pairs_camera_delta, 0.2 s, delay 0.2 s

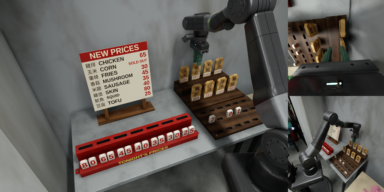R 300 -193 1061, 5 80 60, -33 -56 76, 28. Base. Camera 685, -5 -79 -61

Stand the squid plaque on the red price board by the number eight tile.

position x=+9 y=-15 z=+28 rotation rx=+0.3 ry=-0.1 rz=+0.1 | base forward=+0 left=+0 turn_left=+0.0
